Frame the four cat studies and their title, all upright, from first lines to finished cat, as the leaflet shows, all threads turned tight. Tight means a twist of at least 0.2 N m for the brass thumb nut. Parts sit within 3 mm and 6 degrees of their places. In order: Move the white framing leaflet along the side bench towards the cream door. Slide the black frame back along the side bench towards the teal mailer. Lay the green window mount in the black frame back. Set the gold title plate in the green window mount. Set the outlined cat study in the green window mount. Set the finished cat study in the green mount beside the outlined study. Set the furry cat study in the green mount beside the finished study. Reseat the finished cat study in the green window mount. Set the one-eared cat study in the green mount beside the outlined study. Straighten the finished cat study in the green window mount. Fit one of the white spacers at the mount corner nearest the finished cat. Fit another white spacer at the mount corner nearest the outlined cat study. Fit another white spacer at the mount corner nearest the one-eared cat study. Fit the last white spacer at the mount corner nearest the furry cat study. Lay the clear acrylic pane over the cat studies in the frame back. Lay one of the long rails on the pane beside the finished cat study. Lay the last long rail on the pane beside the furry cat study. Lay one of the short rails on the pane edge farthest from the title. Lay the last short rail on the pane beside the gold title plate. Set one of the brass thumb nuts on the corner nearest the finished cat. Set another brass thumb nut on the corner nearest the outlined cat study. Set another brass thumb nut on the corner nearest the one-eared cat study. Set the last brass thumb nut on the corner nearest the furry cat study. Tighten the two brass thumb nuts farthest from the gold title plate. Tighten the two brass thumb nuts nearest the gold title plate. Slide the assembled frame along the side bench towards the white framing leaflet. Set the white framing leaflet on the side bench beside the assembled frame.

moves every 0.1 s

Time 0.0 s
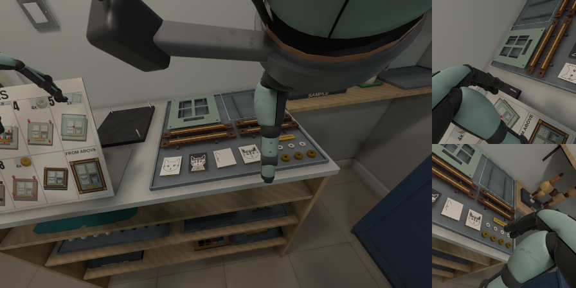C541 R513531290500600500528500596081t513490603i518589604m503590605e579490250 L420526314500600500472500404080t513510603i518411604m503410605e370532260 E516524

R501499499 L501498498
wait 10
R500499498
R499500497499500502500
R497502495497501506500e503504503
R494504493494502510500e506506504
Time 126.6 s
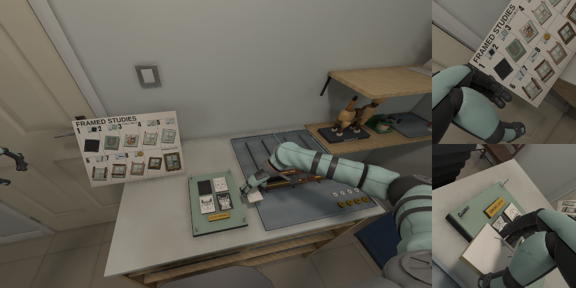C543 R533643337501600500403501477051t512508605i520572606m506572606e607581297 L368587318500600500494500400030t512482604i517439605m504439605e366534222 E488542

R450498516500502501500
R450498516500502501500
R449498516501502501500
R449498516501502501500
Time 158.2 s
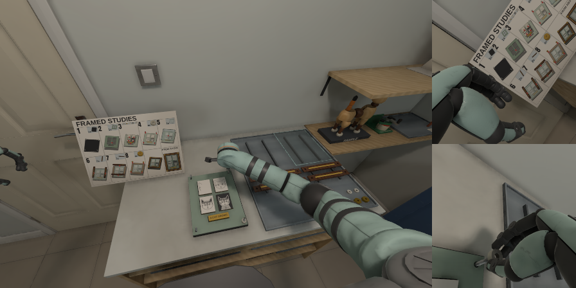C543 R516647372500600500533500594011t513527604i520551605m505550605e569601305 L368587318500600500494500400030t512482604i517439605m504439605e366533222 E488542

R501500499501500499500
R501503499502500498500
R501505499
R502505499
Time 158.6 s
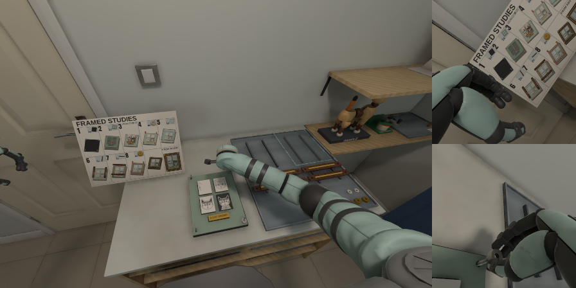C543 R516649372502600501533498594011t513527604i520551605m505550605e568602304 L368587318500600500494500400030t512482604i517439605m504439605e366533222 E488542

R502505499
R501505499i500497499m500496498
hold
hold
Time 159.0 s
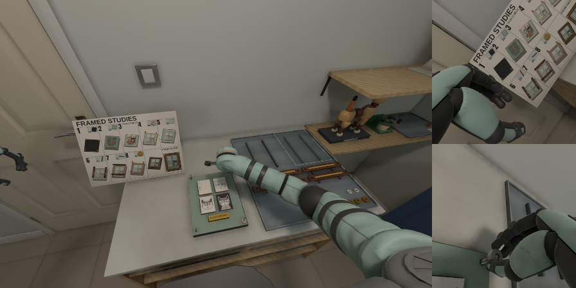C543 R516651372502600501533498594011t513527604i520550605m505550605e568602304 L368587318500600500494500400030t512482604i517439605m504439605e366533222 E488542

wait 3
R502499499
hold
hold
R502505499
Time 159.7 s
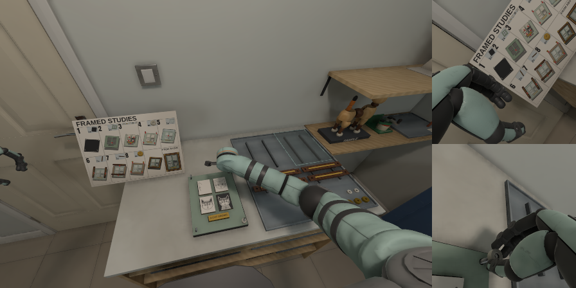C543 R516652372502600501533498594011t513527604i520550605m505550605e568602304 L368587318500600500494500400030t512482604i517439605m504439605e366533222 E488542

R502511499
R501512499e498499501
R502510499
hold
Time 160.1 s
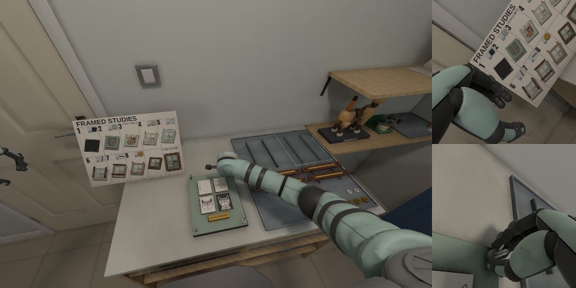C543 R517657372502600501533498594011t513527604i521550605m505550605e568602304 L368587318500600500494500400030t512482604i517439605m504439605e366533222 E488542

R501500499
hold
hold
R501499499500499500500t500505499i499498500m500497499
R501499499500498500500t500502500i500499500m500499500
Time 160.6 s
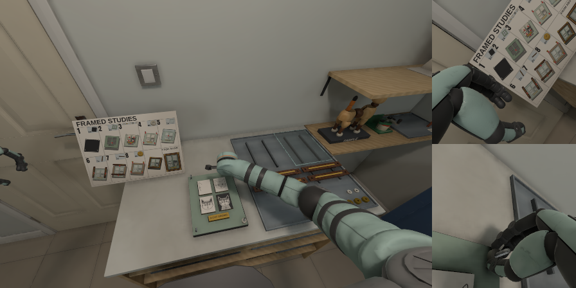C543 R517657372502600501533498595011t513527604i520551605m505550605e568602304 L368587318500600500494500400030t512482604i517439605m504439605e366533222 E488542

R501499499500498500500t500499500i500501500m500501500
R502499499500498500500t500498500m500501500
R502498499500498500500t500497500i500502500m500502500
R501496499500498500500t500497500i500503500m500502500
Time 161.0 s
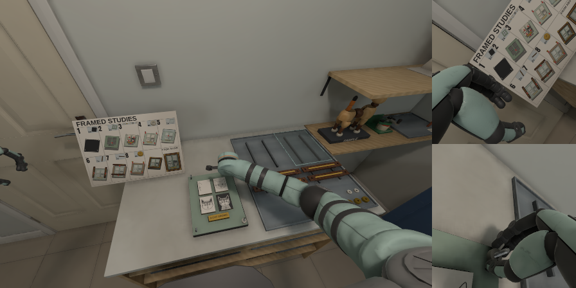C543 R517657372502600501530498595013t513526605i521552605m505551605e569602304 L368587318500600500494500400030t512482604i517439605m504439605e366533222 E488542

R501487499t500495500i500506500m500506500
R502476499m500506500
R506469498
R513468497
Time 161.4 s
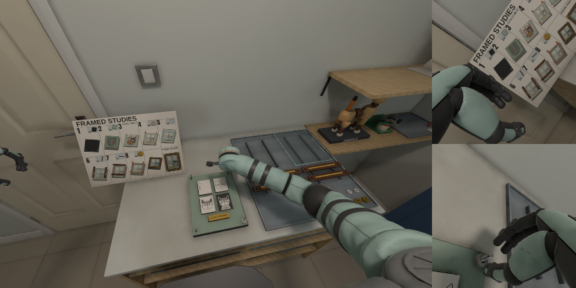C543 R518648372502600501529498596024t513521605i521558605m505558605e571601304 L368587318500600500494500400030t512482604i517439605m504439605e366533222 E488542

R529478495i499501500e528494497
R544490492e540494490
R551496490e543494485
R553498490500501500500e542492482
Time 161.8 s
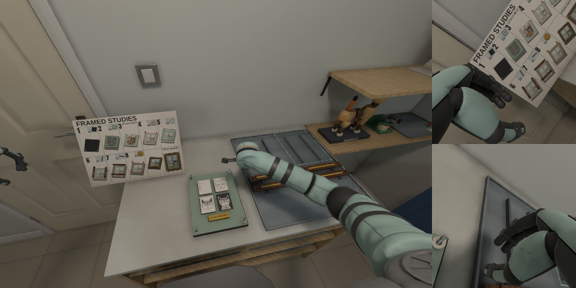C543 R534642368502600502529498596026t513520605i520559606m505558605e587599300 L368587318500600500494500400030t512482604i517439605m504439605e366533222 E488542

R553499490e541489481
R552499491
R551499491499501501500
R552499490
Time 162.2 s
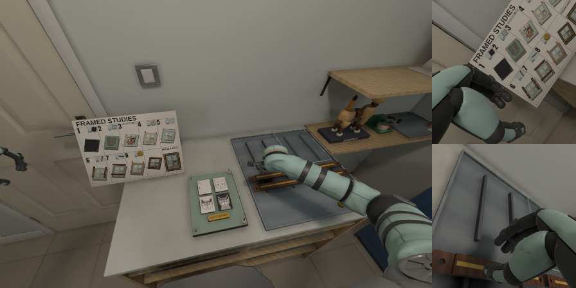C543 R556642364501600501530498595026t513520605i520559606m505558605e604593291 L368587318500600500494500400030t512482604i517439605m504439605e366533222 E488542

R552499490
R552499490
R552499490
R552498490500501500500e524472480
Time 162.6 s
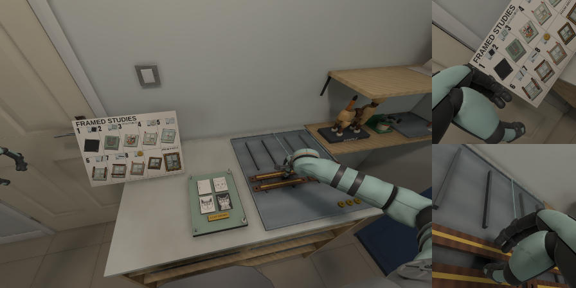C543 R576642361501600501530499595026t513520605i520559606m505558605e618583280 L368587318500600500494500400030t512482604i517439605m504439605e365534222 E488542

R551498490
R551499490
R551499490
R551499490500501500500
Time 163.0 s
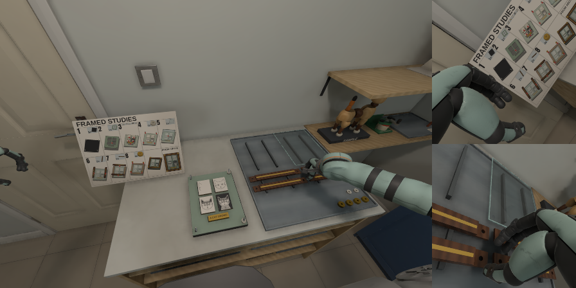C543 R601643356501600501531499595026t513520605i520559606m505558605e626572271 L368588318500600500494500400030t512482604i517439605m504439605e365534223 E488542

R552499490
R552499490499501500500
R551498490
R551498490
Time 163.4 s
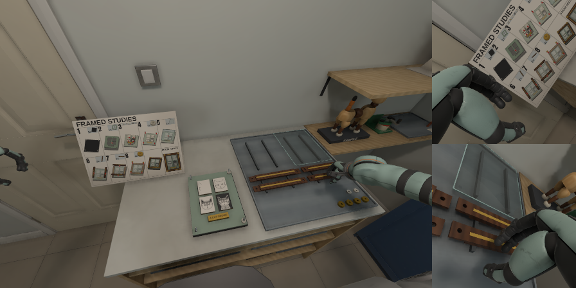C543 R624643352500600500532500595026t513520605i520559606m505558605e629562267 L368587318500600500494500400030t512482604i517439605m504439605e365534223 E488542

R551499490500501500500
R549500490
R540509492
R530518495
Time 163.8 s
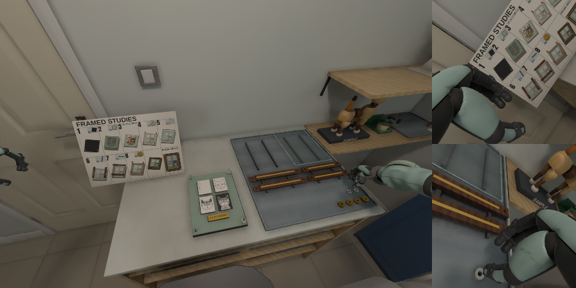C543 R644645348500600500533500594026t513520605i520559606m505558605e630558266 L368587318500600500494500400030t512482604i517439605m504439605e365534223 E488542

R516523497
R505522498
R500513499
hold
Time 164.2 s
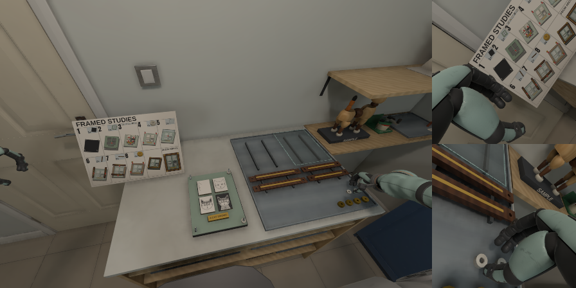C543 R648654347500600500533500595026t513520605i520559606m505558605e628566267 L368587318500600500494500400030t512482604i517439605m504439605e365534223 E488542

hold
hold
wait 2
R499498500
hold
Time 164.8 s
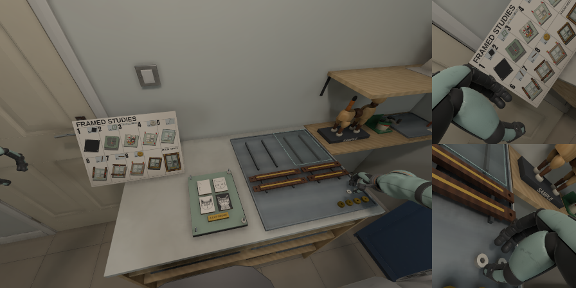C543 R648654347500600500533500594026t513520605i520559606m505558605e628566268 L368587318500600500494500400030t512482604i517439605m504439605e365534223 E488542

R499498499
hold
hold
R499504499
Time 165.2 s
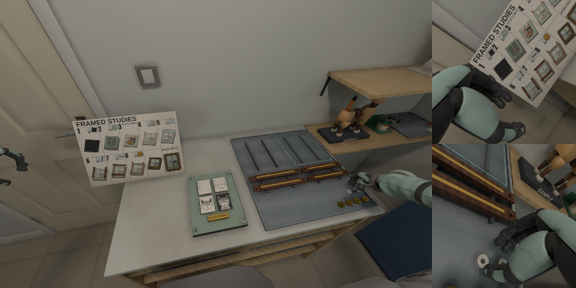C543 R648654347500600500533500595026t513520605i520559606m505558605e628566268 L368587318500600500494500400030t512482604i517439605m504439605e365534223 E488542

R499510499
R499512500
R500512500
R501509499
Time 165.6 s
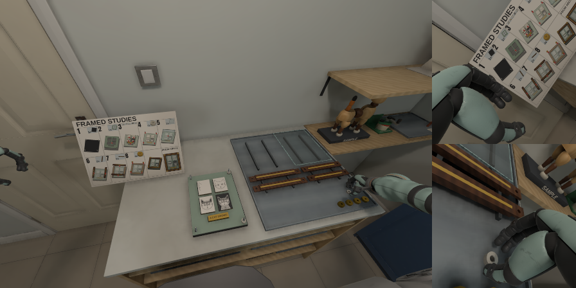C543 R648659347500600500533500595026t513520605i520559606m505558605e627571269 L368587318500600500494500400030t512482604i517439605m504439605e365534223 E488542

R500506499
hold
hold
hold
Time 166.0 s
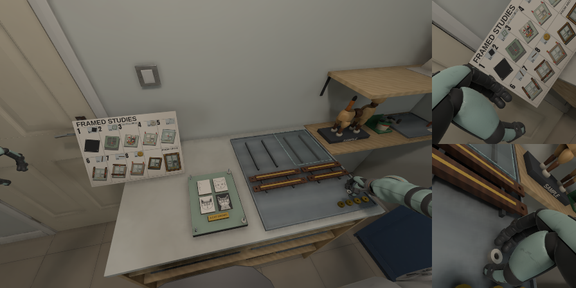C543 R648661347500600500533500595026t513520605i520559605m505558605e626572269 L368587318500600500494500400030t512482604i517439605m504439605e365534223 E488542

Rt500503500i500497500m500497500
Rt500506500i500495500m500495500
Ri500494500m500495500
Rt500506500i500494500m500495500
Rt500507500i500494500m500495500
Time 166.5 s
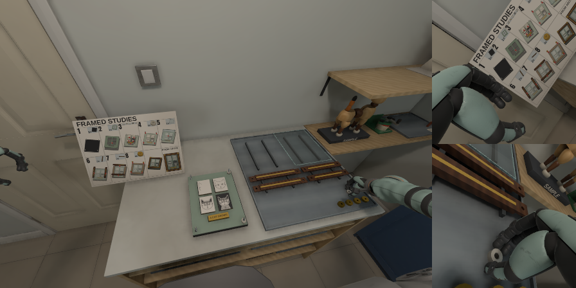C543 R648661347500600500533500595018t513523605i520554606m505554605e627572269 L368587318500600500494500400030t512482604i517439605m504439605e365534223 E488542

Rt500507500i500494500m500495500
Rt500509499i500494500m500495500
Rt500505499i500498500
Rt500510498i500497499m500498499
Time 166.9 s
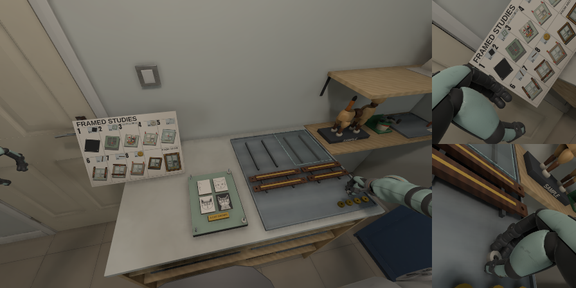C543 R648661347500600500533500595012t513524606i520549606m505549606e627572269 L368588318500600500494500400030t512482604i517439605m504439605e365534223 E488542

Rt501513496i499496498m500497498
R500498500
R500489500t501514496i499495498m500496498
R501476500t500511497i499494498m500494498
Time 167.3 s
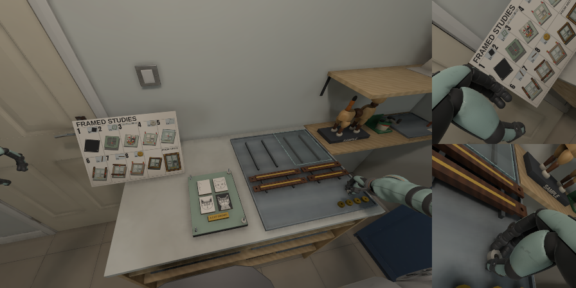C543 R648659347500600500533500594010t513527605i520549606m506550606e627571268 L368587318500600500494500400030t512482604i517439605m504439605e365534223 E488542

R500467498
R496464499
R482469500500498501500
R467476502500496501500
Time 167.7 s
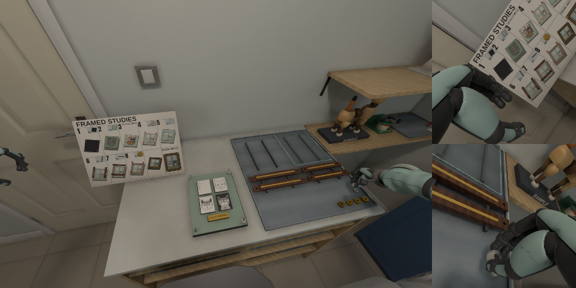C543 R645646348500600500532500595010t513527605i521549606m506550606e630559266 L368587318500600500494500400030t512482604i517439605m504439605e365534223 E488542

R455487503500494500500
R448495504500493500500
R446498504500493501500
R446498504500493501500
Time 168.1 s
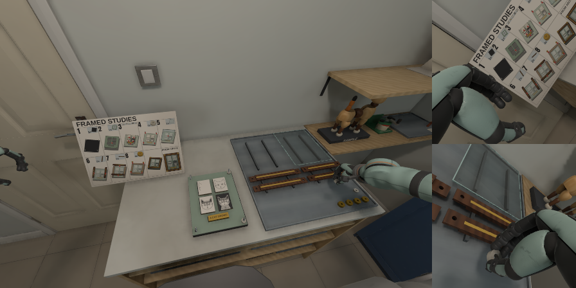C543 R626643349500600500524500597010t513527605i521549606m506550606e630559266 L368587318500600500494500400030t512482604i517439605m504439605e365534223 E488542

R446499503500493501500
R447499503500493500500
R447498504500493500500t502511497m499494497
R446498504500493501500
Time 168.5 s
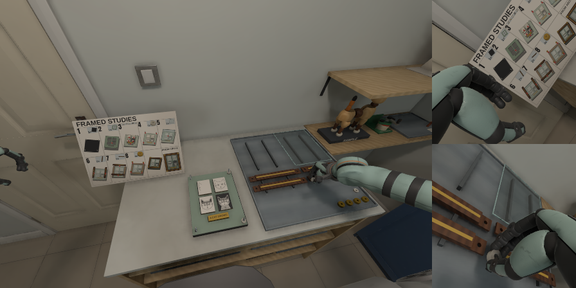C543 R600643352500600500512500599010t513527605i521549606m506550606e628567269 L368587318500600500494500400030t512482604i517439605m504439605e365534223 E488542

R446499504500493501500
R446499504500493501500
R446499504500493500500e485523519
R447498504501493500500e482522521
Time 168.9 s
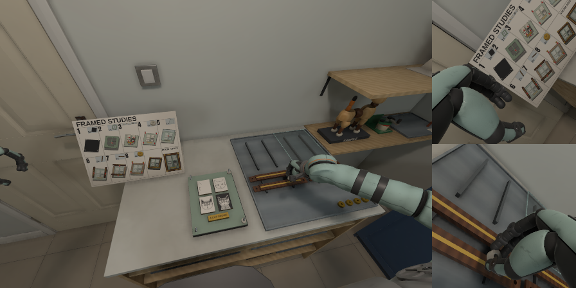C543 R579643354500600500503500600010t514527605i521549606m505549605e622578276 L368587318500600500494500400030t512482604i517439605m504439605e365534223 E488542

R447498504500493501500
R447498503500493501500
R447499503500493500500
R447498503500493500500
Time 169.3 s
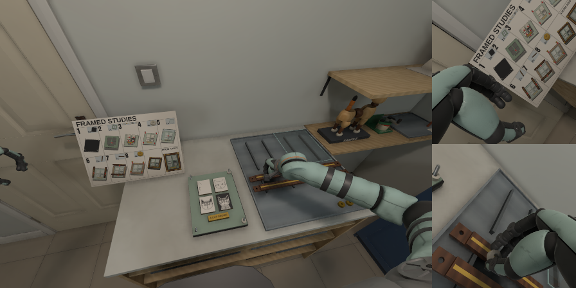C543 R552643356500600500491500600010t514526605i521549606m505549605e612588286 L368587318500600500494500400030t512482604i517439605m504439605e365534222 E488542

R447498504500493501500t499511497i498494498
R447499504500493501500
R447499504500493500500
R447498504501493500500
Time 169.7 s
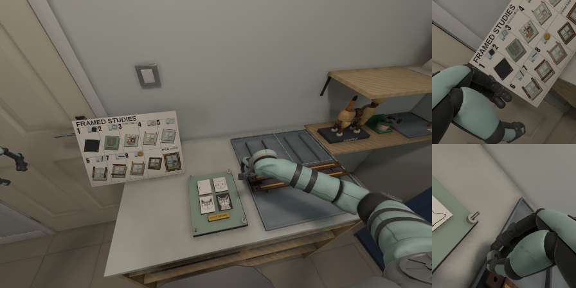C543 R529643358500600499481501598010t513526605i520549606m505549605e596596295 L368587318500600500494500400030t512482604i517439605m504439605e366534222 E488542

R447498503501493501500
R448499503500493501500e461505519
R448498504500493501500e459501519
R448498504500493501500e457500517
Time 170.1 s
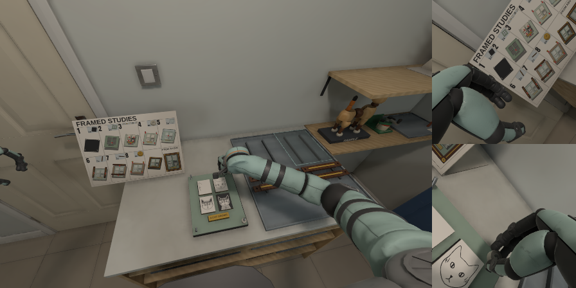C543 R505643361500600500470500596010t513526605i520549606m505549605e579598304 L368587318500600500494500400030t512482604i517439605m504439605e366534222 E488542

R447498503500493501500
R448499503501493500500
R449499504501493500500
R453501503500494501500
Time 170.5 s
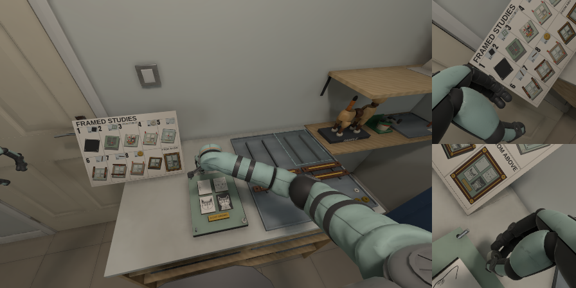C543 R482643363500600500460500592010t513526605i520549606m505549605e559597309 L368587318500600500494500400030t512482604i517439605m504439605e366533222 E488542

R468508502500496501500
R485514501501498501500
R496510500
hold
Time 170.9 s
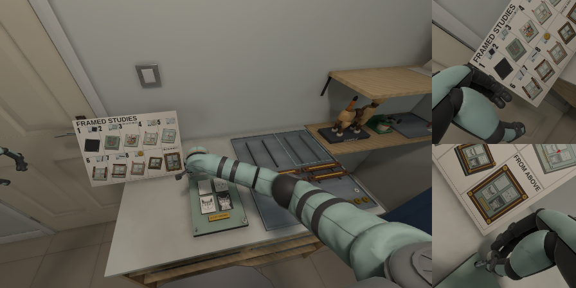C543 R472647364500600500457500590010t513526605i520549606m505549605e550597309 L369587318500600500494500400030t512482604i517439605m504439605e366533222 E488542

hold
hold
hold
hold
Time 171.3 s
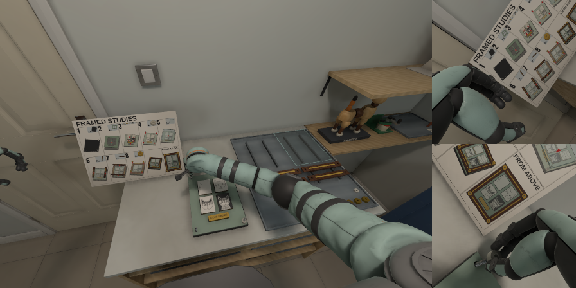C543 R472647364499600500457500590010t513526605i520549606m505549605e549597309 L368587318500600500494500400030t512482604i517439605m504439605e366533222 E488542

hold
R502499499
hold
hold
hold
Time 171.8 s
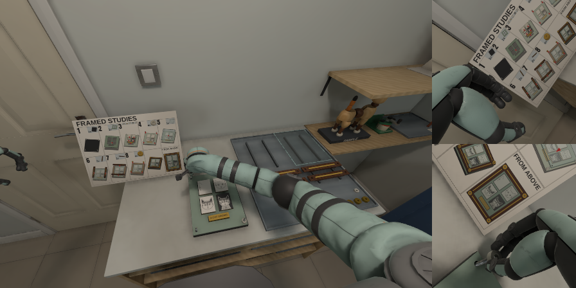C543 R472648364499600500457500590010t513526605i520549606m505549605e550597309 L369587318500600500494500400030t512482604i517439605m504439605e366533222 E488542

R501500500500500499500
R500502500501500498500
R500503500
R501504499
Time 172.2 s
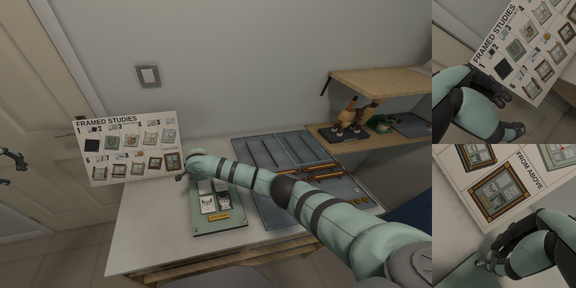C543 R472649364501600501457500590010t513526605i520549606m505549605e548597309 L369587318500600500494500400030t512482604i517439605m504439605e366533222 E488542

R501505499
R501504499
hold
hold
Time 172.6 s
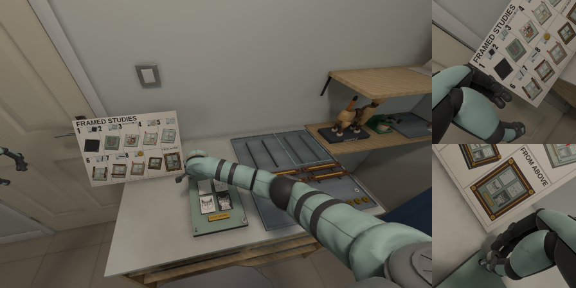C543 R472651364501600501457500590010t513526605i520549606m505549605e548597309 L369587318500600500494500400030t512482604i517439605m504439605e366533222 E488542

hold
R501505499
R501511500
R501512500
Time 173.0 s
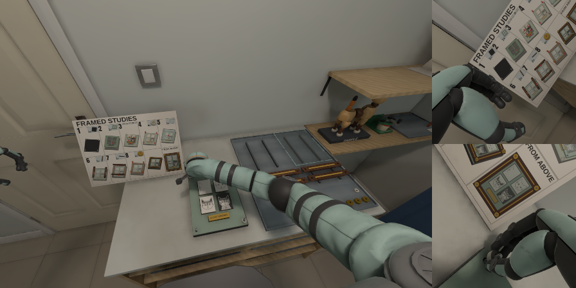C543 R472654364501600501457500590010t513526605i520549606m505549605e547598308 L369587318500600500494500400030t512482604i517439605m504439605e366533222 E488542

R501510499
hold
hold
hold
R501499499500499500500t500505499i500497499m500497499
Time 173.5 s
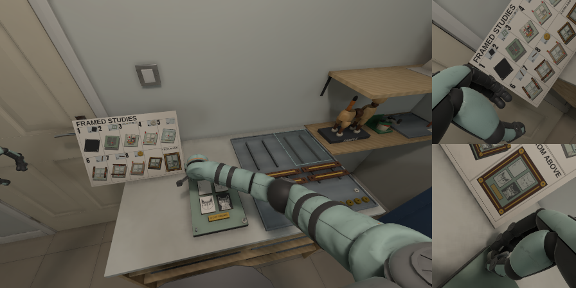C543 R472657364501600501457500590010t513526605i520549606m505549605e546599307 L369587318500600500494500400030t512482604i517439605m504439605e366533222 E488542

R501499499500498500500t501500500i500499500m500499500
R501498499500498500500t500499500i500501500m500501500
R501498499500498500500t500499500i499502500m500502500
R501498500500497500500t500499500i499503500m500503500
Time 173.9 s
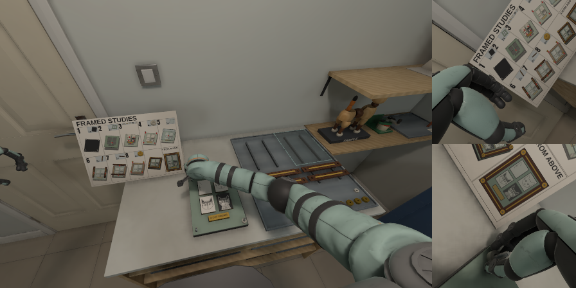C543 R472657364502600501455500589013t513524606i520550606m505550606e547598308 L369587318500600500494500400030t512482604i517439605m504439605e366533222 E488542

R501495500t500498500i500503500m500503500
R501486499500499500500t500493499i500509500m500508500e504494505
R503476498t500495499i500507500e508492507
R508469498t500497499
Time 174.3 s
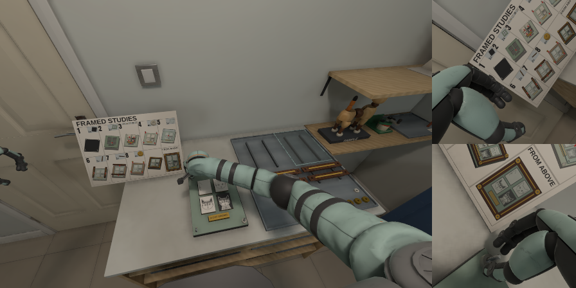C543 R472653364502600501452500588022t513521605i520556606m505555606e549596310 L369587318500600500494500400030t512482604i517439605m504439605e366533222 E488542

R516467498500502500500t500500499
R532478498500504500500
R547491496500506500500
R554497495500507501500i500500499
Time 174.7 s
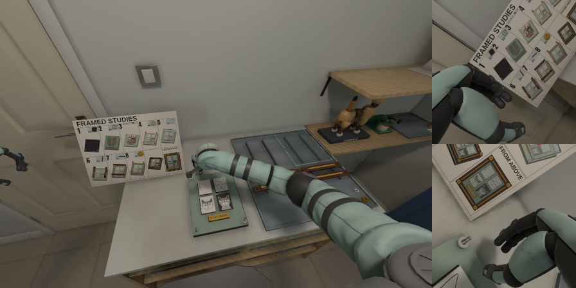C543 R482643363502600501456500590027t513520604i520559606m505559606e562597310 L369588318500600500494500400030t512482604i517439605m504439605e366533222 E488542

R555499495500507500500e546502490
R555500496499507500500
R555500496499507500500
R555499496500507500500
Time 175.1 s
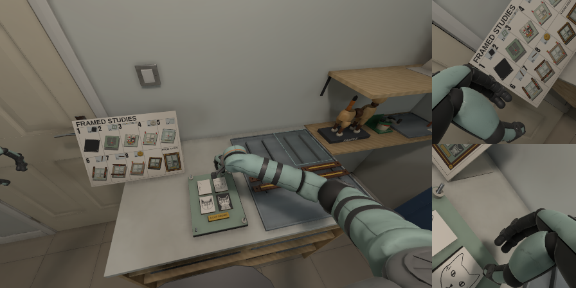C543 R508642361501600501467500594026t513520604i520559605m505559606e582597304 L368587318500600500494500400030t512482604i517439605m504439605e366533222 E488542

R555499495500507500500
R554499495500507500500
R554499496500507500500
R554500496499507499500e535484482
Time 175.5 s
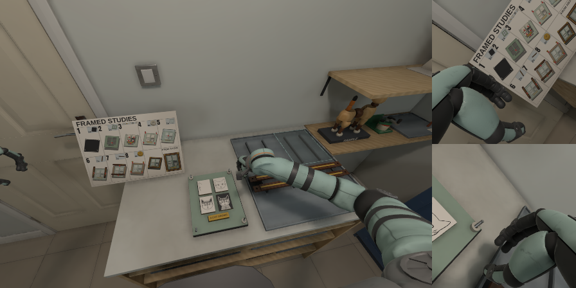C543 R529642359500600501476499597026t513520604i520559605m505559606e599594295 L368587318500600500494500400030t512482604i517439605m504439605e366534222 E488542

R554500495499507499500e534481481
R554499495500507500500
R554499495500507500500
R554499496500507500500
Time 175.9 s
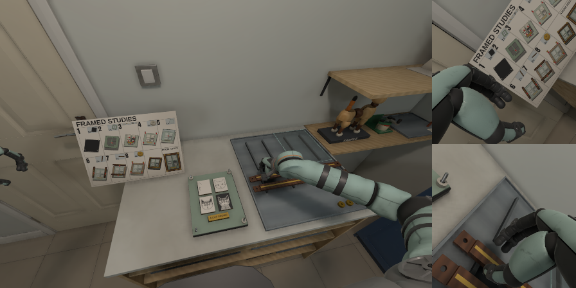C543 R555643357501600500487500599026t513520604i520559605m505559606e613585285 L368587318500600500494500400030t512482604i517439605m504439605e365534222 E488542

R553499496500507500500
R553499495500507500500
R554499495500507500500
R554499496500507500500
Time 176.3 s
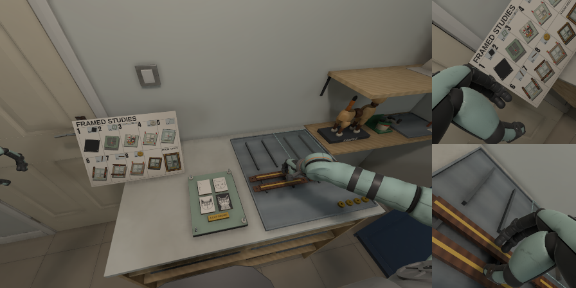C543 R575643356500600500497500600026t513520604i520559605m505559606e623575276 L368587318500600500494500400030t512482604i517439605m504439605e365534223 E488542

R553498496500507499500
R553499495500507500500
R553499495500507500500
R553498495500507500500
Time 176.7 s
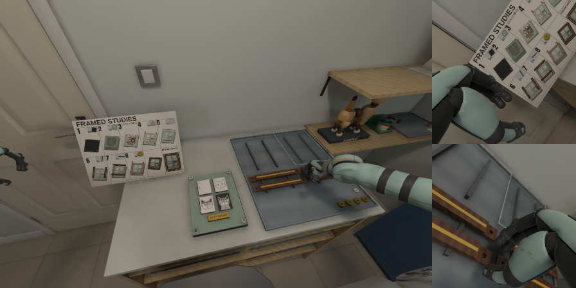C543 R602643354500600500508500600026t513520604i520559605m505559606e628566270 L368587318500600500494500400030t512482604i517439605m504439605e365534223 E488542

R553498495500507500500
R553499495500507499500
R553499495500507499500
R553499495500507500500
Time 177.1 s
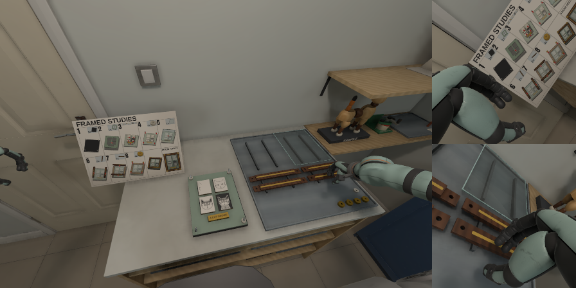C543 R625643351500600500519500598026t513520604i520559605m505559606e629559267 L368587318500600500494500400030t512482604i517439605m504439605e365534223 E488542

R553498496500507500500
R553498496500507499500
R551500496500507499500
R543508496500505500500
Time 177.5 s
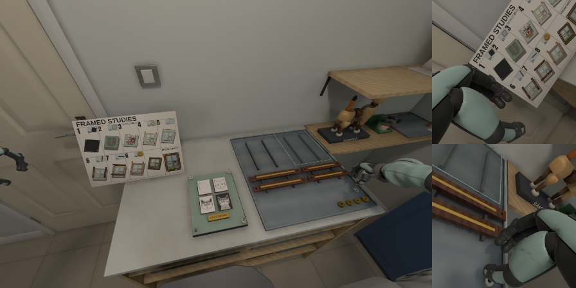C543 R645643350500600500528500596026t513520604i520559605m505559606e629558268 L368587318500600500494500400030t512482604i517439605m504439605e365534223 E488542

R532518497500504500500
R517524497
R505523498
R500514499
